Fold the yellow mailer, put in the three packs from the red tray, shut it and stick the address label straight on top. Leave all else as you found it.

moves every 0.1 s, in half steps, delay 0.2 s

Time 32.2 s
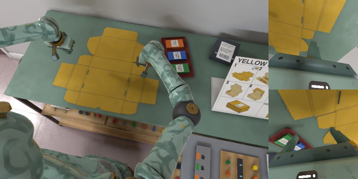C566 R521710378505597525402500519110e544650296 L418695392505597523402500519000e363624334

L496562512504500499500
L501538502
hold
hold
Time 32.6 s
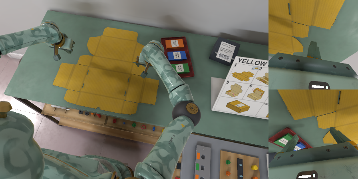C566 R521710378505597525402500519110e544650296 L415709399505597525402500519000e365633335

hold
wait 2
L502498499
hold
L502498499
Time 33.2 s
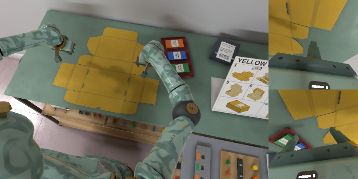C566 R521710378505597525402500519110e544650296 L415710399505597526402500519000e365633335

hold
hold
R499516498501502496460 L501516497501500504500
R499534496499502490460 L503534497501500510500
R497540497499500490460 L504538499501500510500e527514505
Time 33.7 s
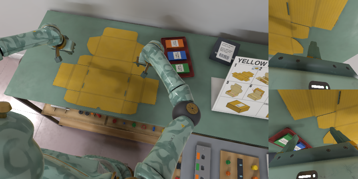C566 R521710378505597525402500519110e544650296 L415710399505597526402500519000e366633335

R497534499500500494460 L504534499502500506500e522510503
R497530497499500496460 L504528499501500504500
R497524497499500498466 L501524497
R497522499 L501522497
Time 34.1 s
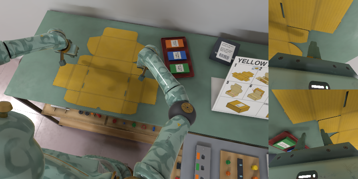C566 R520719378511596524402506520025e540654298 L416718399499596527402494519000e372637336

R500520500 L502520499
R499516498 L502518499
R499512498 L501512497
R499510498 L500506500
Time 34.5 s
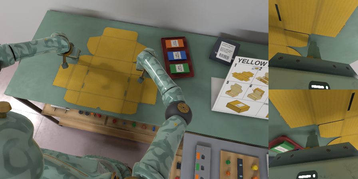C566 R520724378511596524402507519000e539656298 L417723399498596526402493519000e373640336

hold
hold
hold
R499514498 L500502500
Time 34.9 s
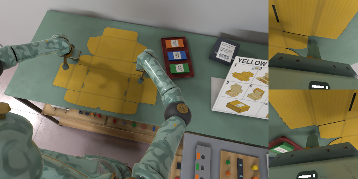C566 R520724378512596525402507519000e539656298 L417725398498596527402493519000e374641336

R499518498 L500506500
hold
hold
R480512503 L520504497
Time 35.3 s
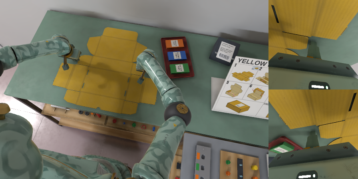C566 R520724378512596525402507519000e539656298 L417725398499596527402493519000e374641335

R464508506 L536502494
R461506505 L532502495
R476506504
hold
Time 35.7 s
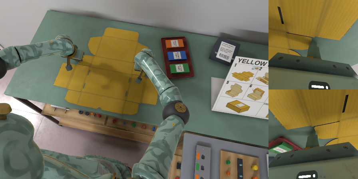C566 R518724378514596524402509520000e537656299 L421725398497596527402492519000e377641336

hold
R486502503 L508500499
R494498500 L508498497
R494492500 L506490498
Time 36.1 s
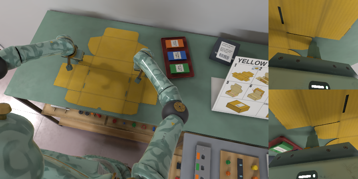C566 R518724378514596524402509520000e536656299 L421725398497596527402492519000e377641336

R494484500501500504500 L506482498
R492474501 L508476497
R490470501 L509470497
R486468503 L513466495
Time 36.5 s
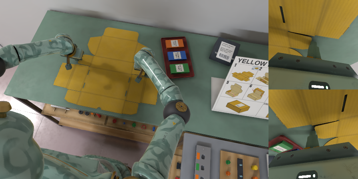C566 R518721378513596524402508520000e538655299 L421722398497596527402492519000e376639336

R485468501 L513468495
R485476501 L511476496
R494490500 L506490498
R509516497 L490518501
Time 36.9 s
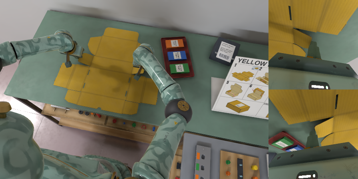C566 R516715379513596524402508520000e538653299 L423716397498596527402493519000e375636336

R521538495 L478540504
R518544496 L482544502
R506536498 L494536500
R494518500 L506518498
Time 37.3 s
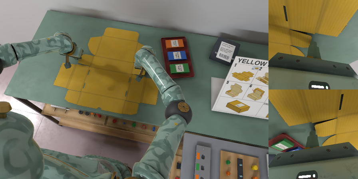C566 R519721378512596524402507520000e539656298 L420723398498596526402493519000e375640336

R490504501501500502500 L509504497
R488494502503500509500 L512492498499500490500e492492501
R490484501505500520500e522494490 L510484499496500478500
R488478502507500525500e527492486 L511480496495502474500
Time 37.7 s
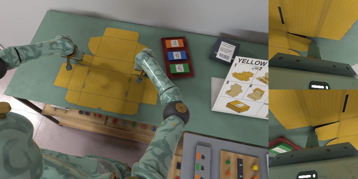C566 R518723379509596525402504520000e538657298 L421725398501597526402496519000e375641336

R488476502507500527500 L511478496495502474500
R482472502505500528500 L517474494495500474500
R474464505505500526500 L525466493495500474500
R464464506504500518500 L537462491496500482500
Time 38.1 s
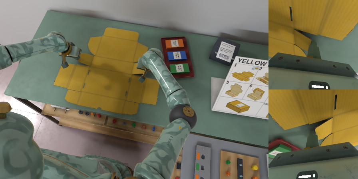C566 R515718379490595529403484519000e544656295 L423720397519595523403515519000e367641335

R452468508 L547466490
R441476512497500492500 L559476488503500508500
R434484512495500479500 L563486486505500520500
R436500512493500468500 L561500487506500530500
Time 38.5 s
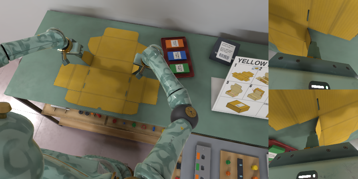C566 R506712381485594529404479519000e541654297 L433713395525594522404521519000e370638336

R444516509493500468500 L555516487505500532500
R456532507495500479500 L544530491504500522500
R470542504 L532540493
R479544501 L520542495
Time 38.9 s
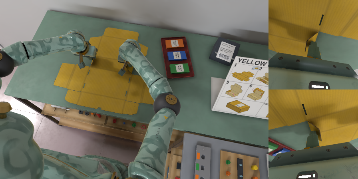C566 R494714383505597525402500520000e525653305 L445716393506597525402501519000e389638336

R487536500 L511538496e523520494
R496524499 L506524498
R500510500 L502508499
L500504500
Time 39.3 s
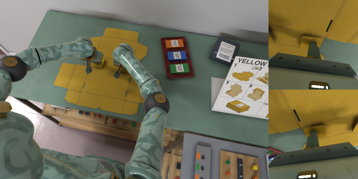C566 R490722384505597526402500520000e520656306 L448723392505597525402500519000e395642335

R502500499 L498498501500500500500
R507462495 L491460499
R517420488e550460497 L479420495
R525416457e577458484 L461418467
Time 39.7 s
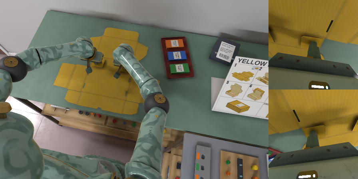C566 R491719384505597525402500520000e522655306 L447720392505597525402500519000e393640335

R529446424 L443446440
R533472406 L432474426
R536490398 L428492421
R540502397 L423502419e414472484
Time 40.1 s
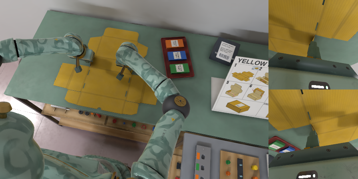C566 R497707370505596527402500520000e541649299 L436708382506596526402500520000e374627336

R543508398 L422506422
R545510399 L420510424
R544512402 L421512426499500503500
R538518404497500499500 L427518426
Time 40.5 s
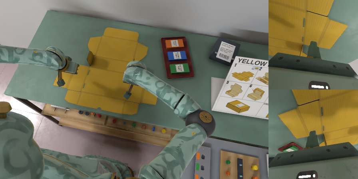C566 R507708348505596527402500520000e558649284 L420710365506596526402501520000e355623332

R531526407 L437526424
R515536423 L458536434e453534476
R501540442 L478540450e471546485
R498526469 L492526471e487526494
